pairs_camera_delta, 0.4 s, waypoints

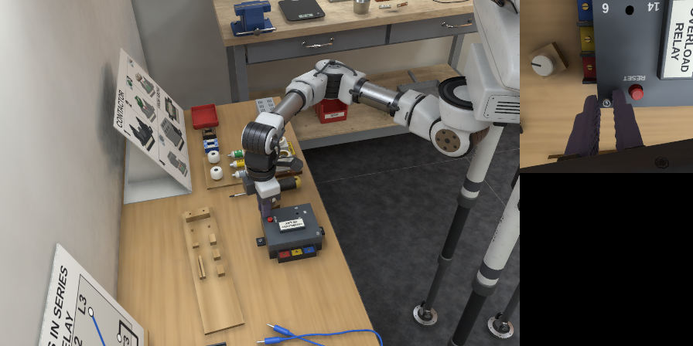R 11 91 1187, 5 75 66, 37 60 -71, 14. Base. Camera 926, -6 -74 -67

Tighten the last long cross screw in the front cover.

position x=+0 y=+0 z=+0 rotation rx=-1.4 ry=-18.2 rz=-16.3 grip=-14 | base forward=+0 left=+0 turn_left=+0.0
